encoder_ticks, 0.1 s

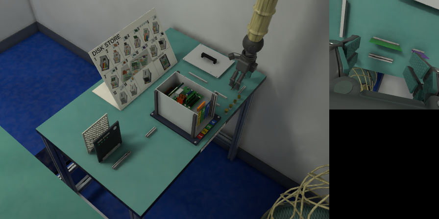R joints 139 27 -28 129 -33 1 28, 458 -523 54, 6 -3 -100, -55 -83 -1, 92. Torso joints 693. Base. Camera 699 627 1187, 6 -63 -77, -99 -10 0
3630,2360,1734,3512,1678,2054,2365,92,693,0,0,2048

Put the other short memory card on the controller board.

3598,2352,1736,3513,1688,2103,2370,92,693,0,0,2048
